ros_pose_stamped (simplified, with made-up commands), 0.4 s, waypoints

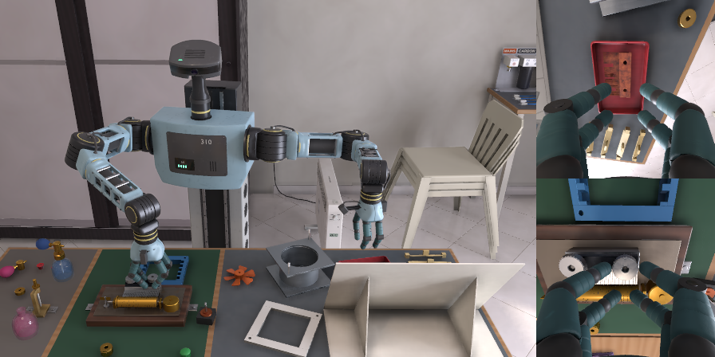R 519 -15 882, 0 -1 -100, -18 98 0, 30, tips 18 -23 131, 19 23 131, -19 12 128, -19 -13 128. L 275 551 920, 0 0 -100, -94 -35 0, 31, tips 19 23 131, 19 -24 131, -19 -23 131, -19 23 131. Base. Camera 1536 478 1733, -88 -15 -45, -17 99 0
right_pose: {position: {x: 0.5192, y: -0.0149, z: 0.8823}, orientation: {x: 0.092, y: -0.996, z: 0.002, w: 0.002}}
right_gripper: {position: 0.0300}
right_thumb: {thumb_x: 0.0183, thumb_y: -0.0233, thumb_z: 0.1308}
right_index: {index_x: 0.0186, index_y: 0.0229, index_z: 0.1309}
right_middle: {middle_x: -0.0186, middle_y: 0.0123, middle_z: 0.1282}
right_ring: {ring_x: -0.0186, ring_y: -0.0131, ring_z: 0.1283}
left_pose: {position: {x: 0.2753, y: 0.5511, z: 0.9196}, orientation: {x: 0.822, y: -0.569, z: -0.002, w: 0.000}}
left_gripper: {position: 0.0309}
left_thumb: {thumb_x: 0.0186, thumb_y: 0.0234, thumb_z: 0.1313}
left_index: {index_x: 0.0186, index_y: -0.0236, index_z: 0.1309}
left_middle: {middle_x: -0.0186, middle_y: -0.0235, middle_z: 0.1310}
left_ring: {ring_x: -0.0186, ring_y: 0.0233, ring_z: 0.1312}
base: {forward: 0.0000, left: 0.0000, turn_left: 0.000}

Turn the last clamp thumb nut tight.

right_pose: {position: {x: 0.5075, y: -0.0010, z: 0.8827}, orientation: {x: 0.563, y: -0.826, z: 0.001, w: 0.000}}
right_gripper: {position: 0.0323}
right_thumb: {thumb_x: 0.0183, thumb_y: -0.0248, thumb_z: 0.1314}
right_index: {index_x: 0.0186, index_y: 0.0240, index_z: 0.1311}
right_middle: {middle_x: -0.0186, middle_y: 0.0239, middle_z: 0.1307}
right_ring: {ring_x: -0.0186, ring_y: -0.0229, ring_z: 0.1304}
left_pose: {position: {x: 0.2752, y: 0.5511, z: 0.9197}, orientation: {x: 0.822, y: -0.569, z: -0.002, w: 0.000}}
left_gripper: {position: 0.0310}
left_thumb: {thumb_x: 0.0186, thumb_y: 0.0231, thumb_z: 0.1313}
left_index: {index_x: 0.0186, index_y: -0.0234, index_z: 0.1313}
left_middle: {middle_x: -0.0186, middle_y: -0.0234, middle_z: 0.1309}
left_ring: {ring_x: -0.0186, ring_y: 0.0228, ring_z: 0.1311}
base: {forward: 0.0001, left: 0.0000, turn_left: 0.000}
